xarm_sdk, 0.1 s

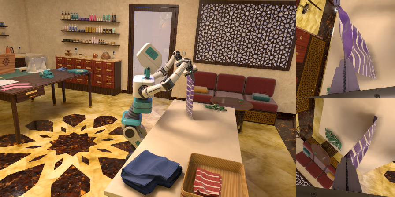R 516 -114 432, 41 57 -71, -87 0 -50, 2. L 500 153 447, 41 -57 -71, -87 0 -50, 2. Base. Camera 32 -2131 857, 3 95 -30, 100 -1 5
right.set_servo_cartesian([515.5, -113.9, 431.9, -145.0, 29.4, -71.1])
right.set_gripper_position(13)
left.set_servo_cartesian([500.2, 152.9, 447.2, -145.1, -29.5, -109.0])
left.set_gripper_position(15)
base.move(0.0, 0.0, 0.0)

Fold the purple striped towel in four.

right.set_servo_cartesian([490.8, -120.1, 454.7, -145.0, 29.9, -70.7])
right.set_gripper_position(20)
left.set_servo_cartesian([478.7, 148.2, 465.3, -144.8, -30.1, -109.6])
left.set_gripper_position(22)
